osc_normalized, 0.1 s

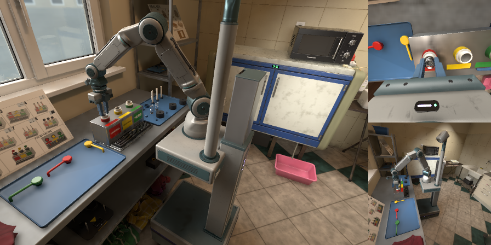R 507 211 977, 0 0 -100, 6 -100 0, 23. Base. Camera -289 777 1483, 41 -74 -52, -86 -51 5

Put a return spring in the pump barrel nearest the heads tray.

[0.000, 0.000, 0.000, 0.000, 0.000, 0.000, 0.34, 0.000, 0.000, 0.000]
